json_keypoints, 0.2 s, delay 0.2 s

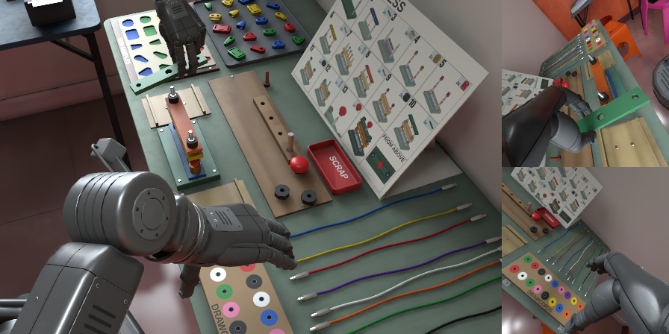R 438 -255 246, 0 0 -100, 97 25 0, 96, tips 15 -12 123, 21 106 124, 4 106 125, -13 107 122, -28 104 102. L 471 300 138, 0 0 -100, -28 96 0, 24, tips 14 -25 125, 24 -64 126, 6 -65 125, -10 -41 57, -22 -42 51. Camera 377 -574 784, 18 64 -74, 96 -28 -1
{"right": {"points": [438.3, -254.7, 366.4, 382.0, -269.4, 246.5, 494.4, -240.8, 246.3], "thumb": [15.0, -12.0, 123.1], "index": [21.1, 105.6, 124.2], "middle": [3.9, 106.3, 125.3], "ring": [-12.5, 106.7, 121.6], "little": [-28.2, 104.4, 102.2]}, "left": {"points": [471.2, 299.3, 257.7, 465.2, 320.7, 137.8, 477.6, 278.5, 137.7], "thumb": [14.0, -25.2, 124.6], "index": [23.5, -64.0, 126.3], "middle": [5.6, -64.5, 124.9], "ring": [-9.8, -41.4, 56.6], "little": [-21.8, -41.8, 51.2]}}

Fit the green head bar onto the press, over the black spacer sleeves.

{"right": {"points": [438.2, -254.8, 366.3, 382.0, -269.5, 246.4, 494.4, -240.9, 246.2]}, "left": {"points": [467.7, 286.2, 281.1, 459.4, 298.5, 161.2, 475.7, 274.6, 161.1], "thumb": [18.4, -56.6, 113.8], "index": [21.0, -46.0, 120.2], "middle": [5.2, -51.7, 119.4], "ring": [-9.8, -43.4, 55.6], "little": [-21.6, -42.0, 50.7]}}
